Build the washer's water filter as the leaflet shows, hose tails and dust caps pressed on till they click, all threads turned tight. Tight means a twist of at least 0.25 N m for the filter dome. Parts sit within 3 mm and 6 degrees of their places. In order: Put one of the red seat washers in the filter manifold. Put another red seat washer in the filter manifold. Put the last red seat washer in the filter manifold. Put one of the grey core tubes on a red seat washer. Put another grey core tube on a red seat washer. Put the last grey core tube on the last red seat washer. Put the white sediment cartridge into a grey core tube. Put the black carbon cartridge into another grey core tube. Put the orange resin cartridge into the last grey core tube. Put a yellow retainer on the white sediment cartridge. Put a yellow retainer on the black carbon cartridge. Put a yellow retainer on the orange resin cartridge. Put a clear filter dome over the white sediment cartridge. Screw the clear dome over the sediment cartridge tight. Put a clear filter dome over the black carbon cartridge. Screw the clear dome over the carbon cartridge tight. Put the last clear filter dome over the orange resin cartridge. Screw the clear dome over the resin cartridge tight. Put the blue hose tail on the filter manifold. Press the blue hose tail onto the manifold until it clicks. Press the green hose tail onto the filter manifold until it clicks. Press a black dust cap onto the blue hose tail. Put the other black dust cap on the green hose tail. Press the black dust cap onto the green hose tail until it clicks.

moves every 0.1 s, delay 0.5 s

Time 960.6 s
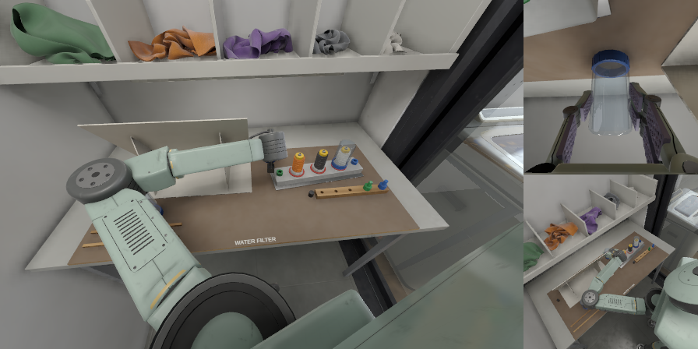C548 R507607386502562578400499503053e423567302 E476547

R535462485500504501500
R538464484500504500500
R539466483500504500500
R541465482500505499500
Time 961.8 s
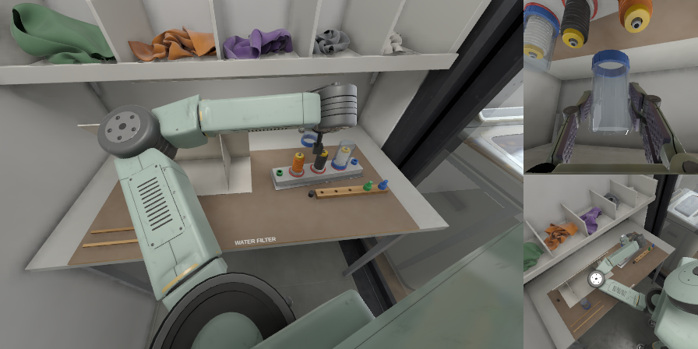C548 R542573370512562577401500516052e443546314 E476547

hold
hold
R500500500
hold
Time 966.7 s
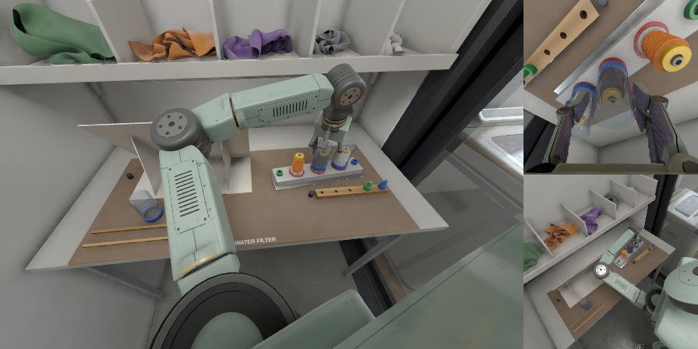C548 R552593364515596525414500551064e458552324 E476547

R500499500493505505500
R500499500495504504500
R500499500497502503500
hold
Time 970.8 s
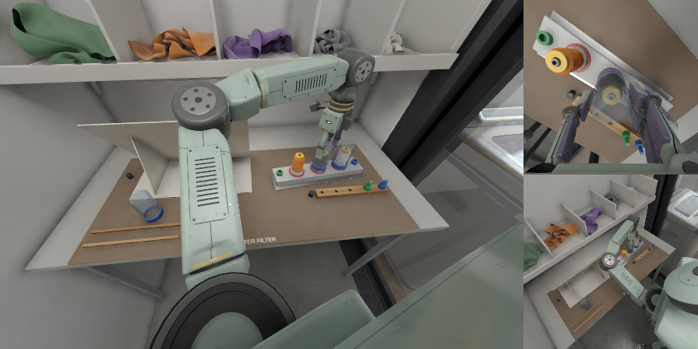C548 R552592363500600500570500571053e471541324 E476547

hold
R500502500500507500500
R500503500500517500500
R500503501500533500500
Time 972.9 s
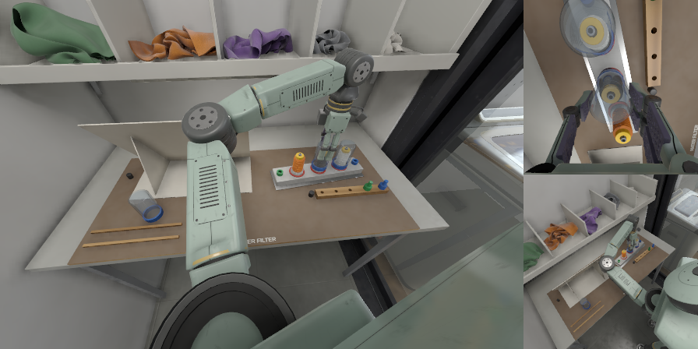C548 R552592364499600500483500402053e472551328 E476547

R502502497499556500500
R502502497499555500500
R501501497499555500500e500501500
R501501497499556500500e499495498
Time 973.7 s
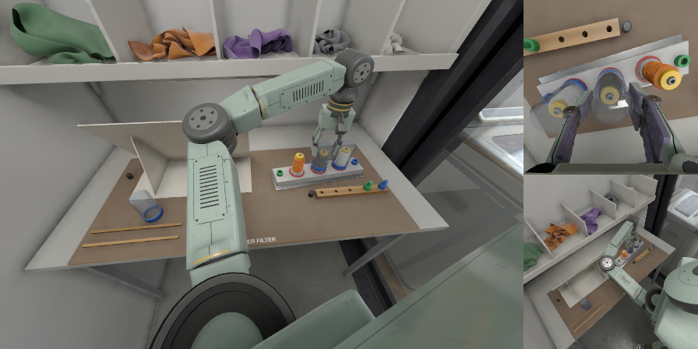C548 R552592364500600501402500520053e472552328 E476547

R499501498500503500500
hold
hold
R499501498499500501510
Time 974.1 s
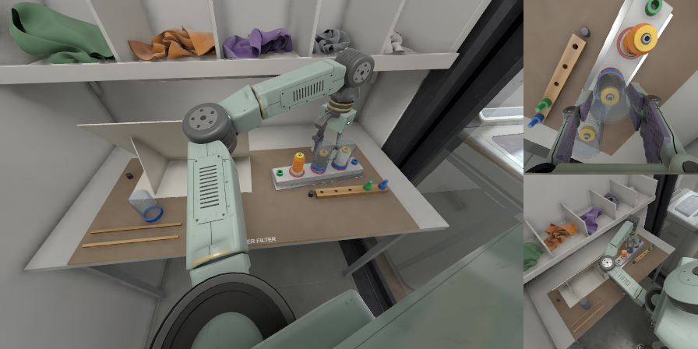C548 R552592364500600500441500581053e472552328 E476547

R499501498499495501509
R500500500500477500500
R500500500500458500500
R500500500500448500500
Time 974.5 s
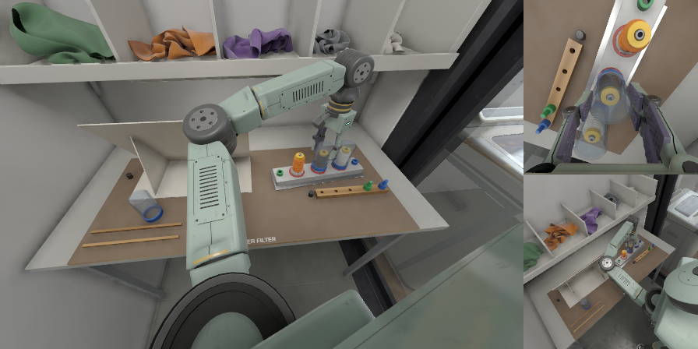C548 R552592364501600501445500584053e471552328 E476547

R500500500500446500500
R500500500500446500500
R500500500500446500500
R500499500500446500500
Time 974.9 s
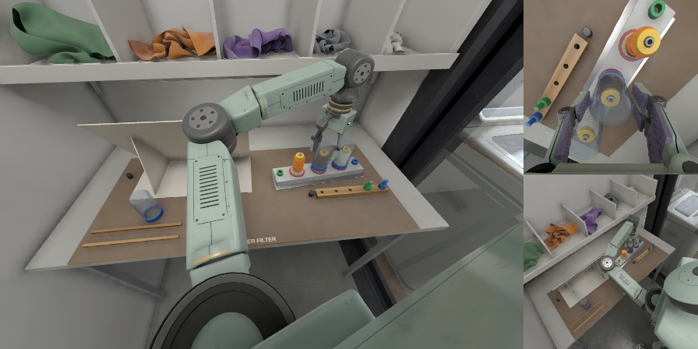C548 R552592364500600500428500569062e472552328 E476547

R500500500500447500500
R500500500500446500500
R500500500500447500500
R500500500500447499500e499497499
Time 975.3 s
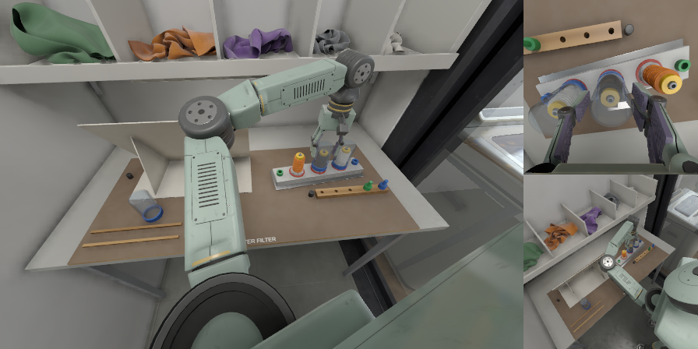C548 R552592363500600500400500496062e471548327 E476547

R500500500500446500500
R500500501500446500500e500498499
R500499500501446500500e500503501
R500500500500446500500
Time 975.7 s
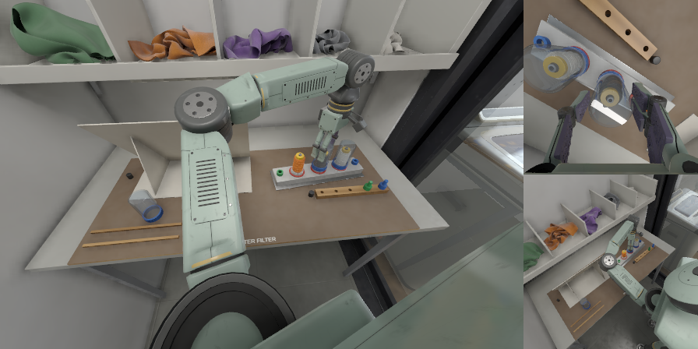C548 R552592363500600500434499425062e471543325 E476547

R500500500500446500500e501496499
R500500500500446500500e500502501
R500500500500446500500
R499501500500446500500e499501500
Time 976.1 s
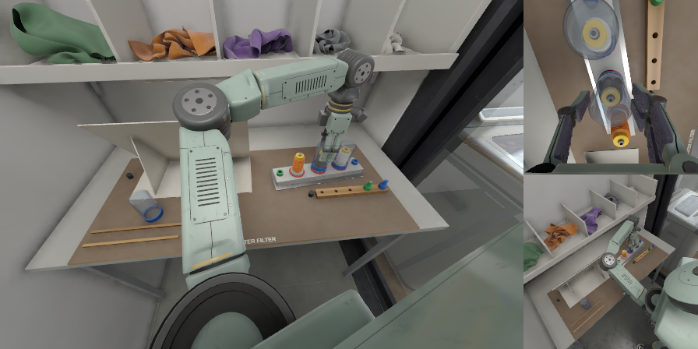C548 R552592364500600500507500400062e471541325 E476547

R500499500500447500500e499502501
R500500500500446500500
R500500500500446500500e500502501
R500500500500445500500
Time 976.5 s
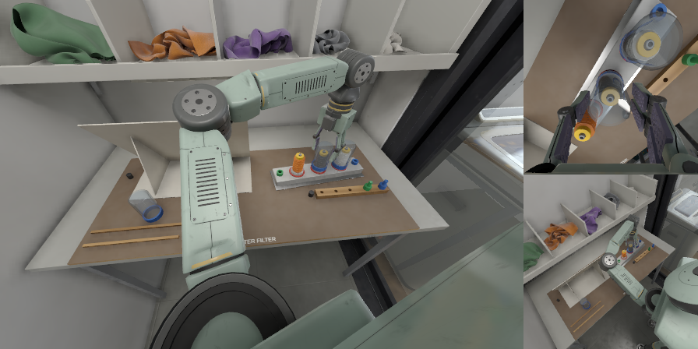C548 R552592363500600500577500436062e471541325 E476547

R500501500500449500486e501497499
R500500500500467500500
R500500500500484500500
hold
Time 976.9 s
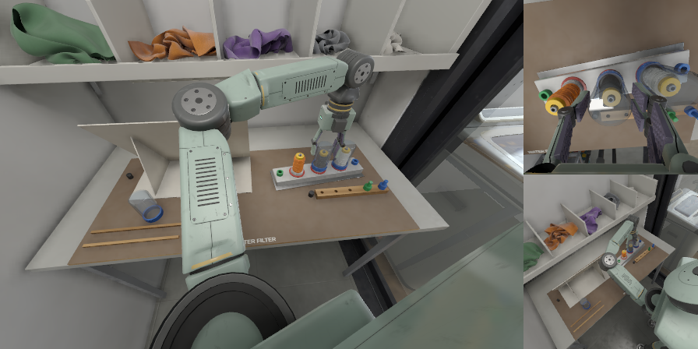C548 R552592364500600500600500510062e471541324 E476547

hold
hold
R500500500500500500494
hold
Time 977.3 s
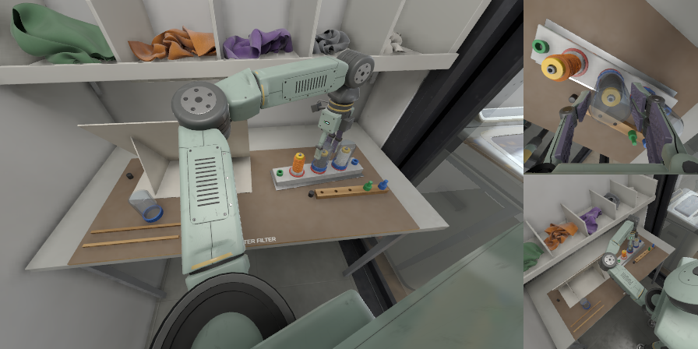C548 R552592363500600500576500565055e471540324 E476547

hold
R500502500500508500500
R500503500500517500500
R501503501500532500500
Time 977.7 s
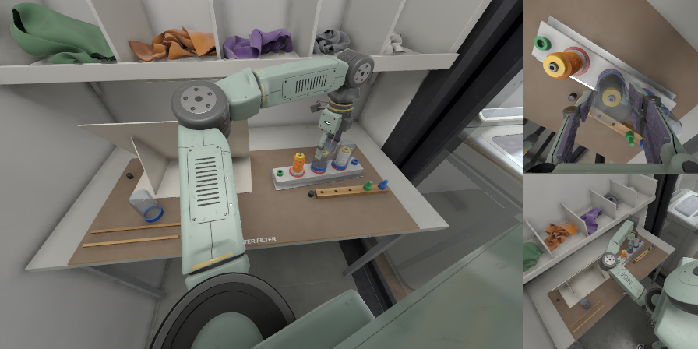C548 R552592363500600500575500567052e471540324 E476547

R501503501500546500500
R501503500500552500500
R501503500500554500500
R501503500500553500500
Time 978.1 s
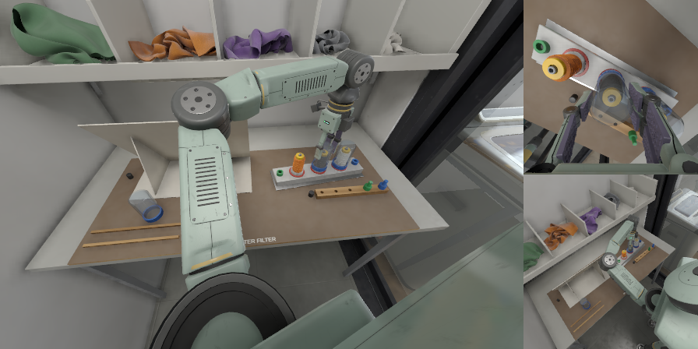C548 R552592363500600500580500561052e471540324 E476547

R501503500500555500500
R501503500500554500500
R501503500500554500500
R502503500500554500500
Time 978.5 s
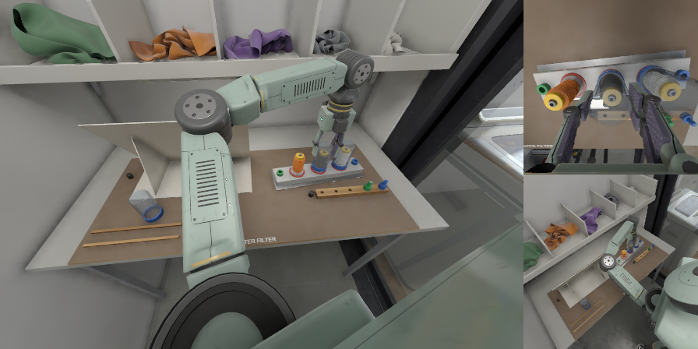C548 R552592363500600500600500500052e471544326 E476547

R502503500500554500500
R502503500500555500500e502505502
R502503500500554500500e501499500
R502502499500554500500
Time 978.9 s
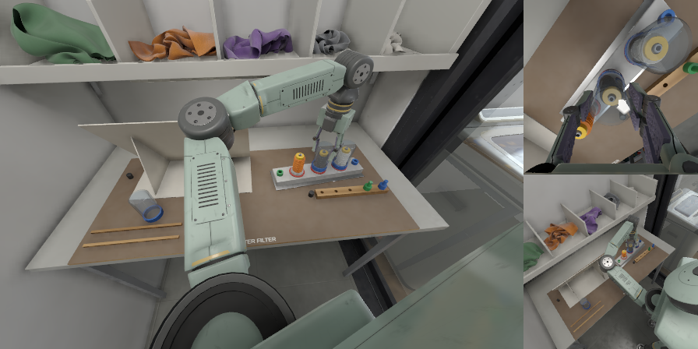C548 R552593364500600500570500429052e471548327 E476547

R502502499500554500500
R502502499500554500500e502501501
R501502499500555500500e500495499
R501502499500553500500
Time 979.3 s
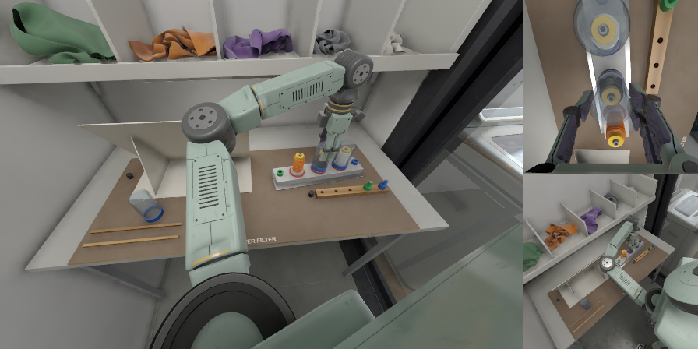C548 R552593364500600500499500400052e471551328 E476547

R501502499500554500500
R501502499500555500500e500501500
R501502499500555500500e499495498
R501502499500553500500
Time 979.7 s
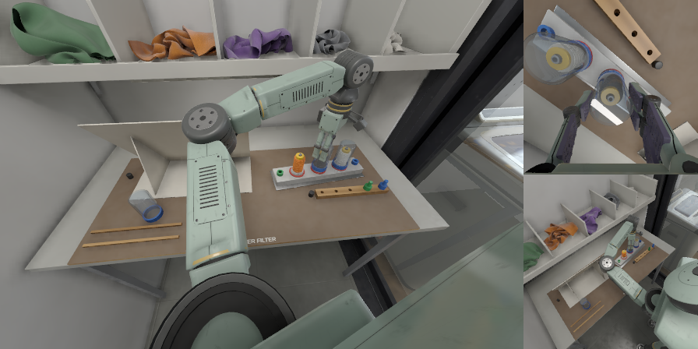C548 R552593364500600500428500430052e471552328 E476547

R500502499500554500500
R500501499500554500500
R500501499500552500500
R500501499500531500500
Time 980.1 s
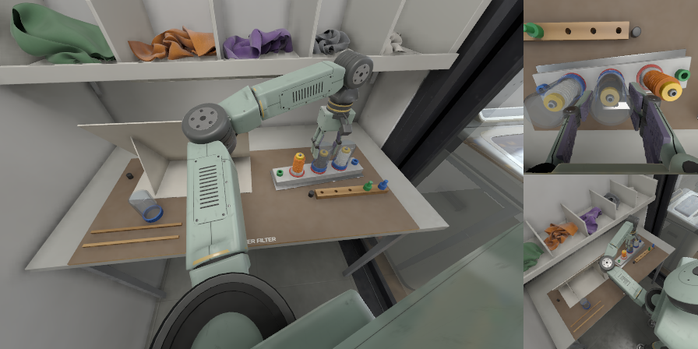C548 R552593364500600500400500501052e471552328 E476547

R500501499500512500500
hold
hold
R500501499500499500510
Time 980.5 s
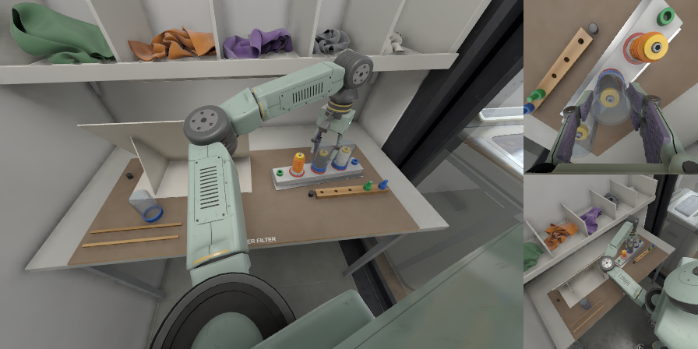C548 R552593364500600500430500572052e472553329 E476547

R500501499500495500500
R500501500500477500500
R500500500500458500500
R500500500500449500500
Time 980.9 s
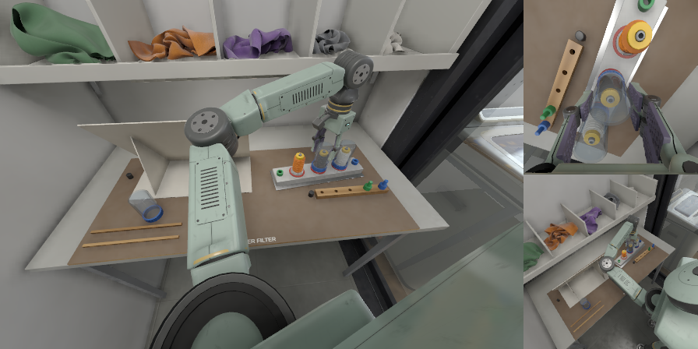C548 R552593364500600500445500584052e472554329 E476547

R500500500500447500500
R500500500500448500500
R500500500500446500500
R500500500500447500500
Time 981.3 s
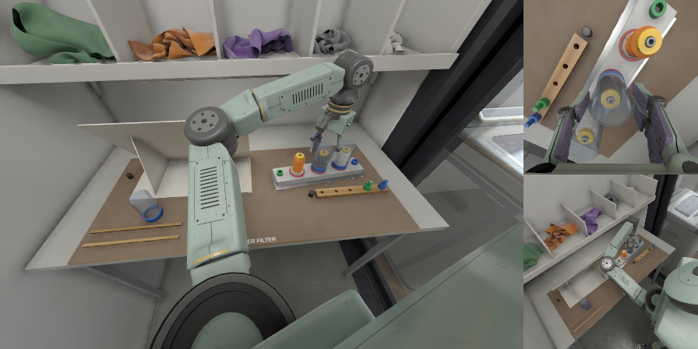C548 R552593364500600500428500569062e472554329 E476547

R500500500500447500500
R500500500500446500500
R500499500500447500500
R500499500500447500500
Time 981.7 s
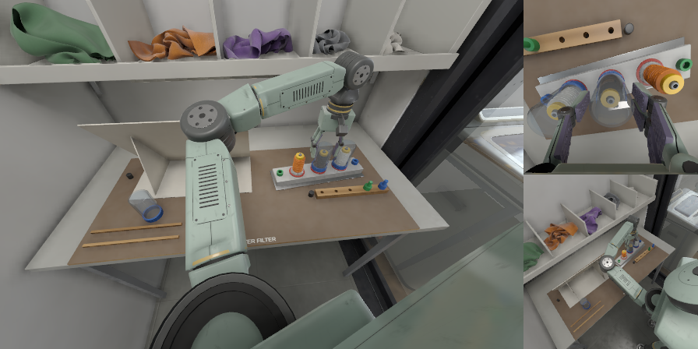C548 R552593363500600500400500497062e471550328 E476547

R500500500500448500500
R500500500500448500500e500495498
R500500500500447500500e499501500
R500500500501447500500
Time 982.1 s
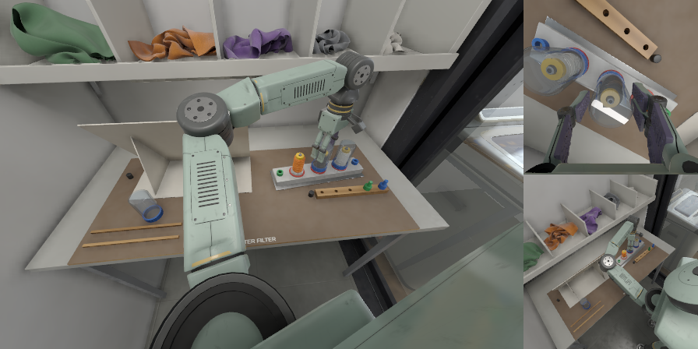C548 R552593363500600500432500427062e471546326 E476547

R500500500501448500500e499499499
R500500500500448500500e499503501
R500501501500447499500
R500500500500446500500e500502501
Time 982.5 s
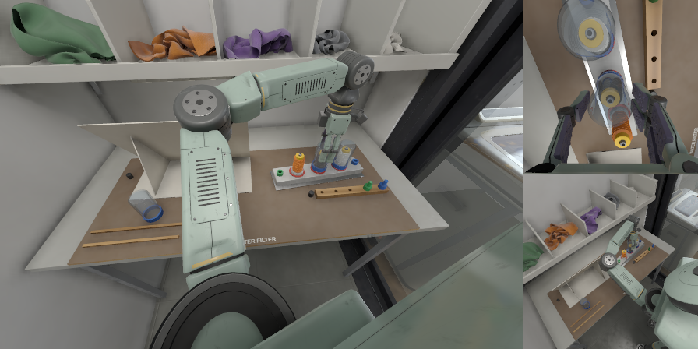C548 R552593363500600500504500400062e471542325 E476547

R500499499500448500500
R500500500500447500500e500496498
R500500500500446500500e500502501
R500500500500447500500
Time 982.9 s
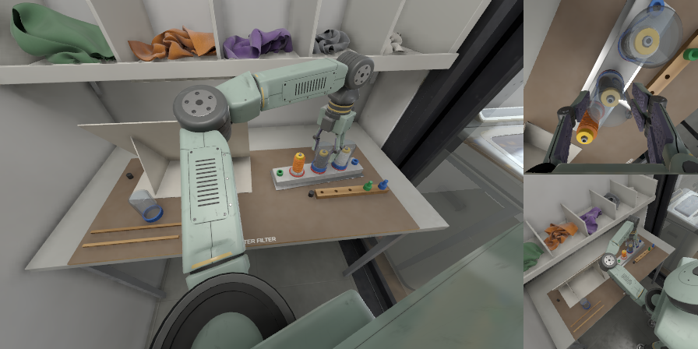C548 R552593363500600500573500432062e471542325 E476547

R500501501500450500485e500497499
R500500500500466500500
R500500500500484500500e499504501
hold
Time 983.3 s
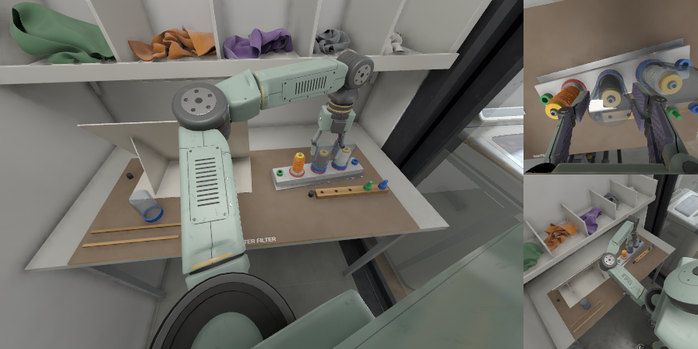C548 R552593363500600500600500503062e471541324 E476547

hold
hold
R500502500500507500494
R500503500500517500500
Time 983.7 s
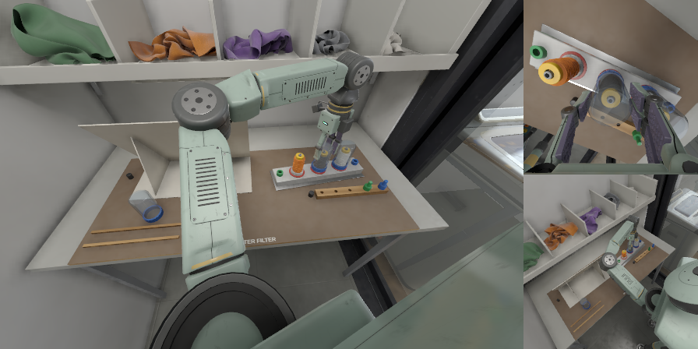C548 R552593363500600500581500559053e471541324 E476547

R501503500500532500500
R501503500500546500500
R501503500500552500500
R501503500500554500500
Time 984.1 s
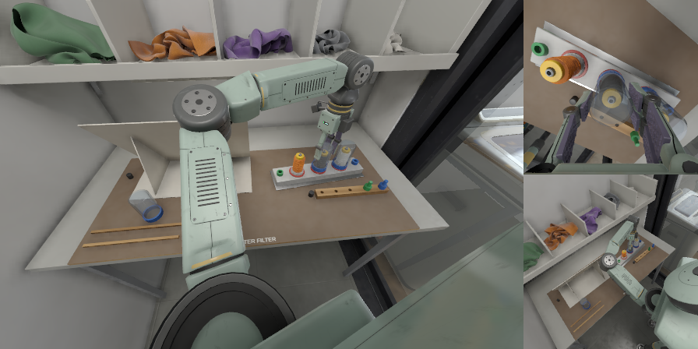C548 R552593363500600500580500560052e471542325 E476547

R501503500500553500500
R501503500500553500500
R501503500500554500500
R501503500500553500500
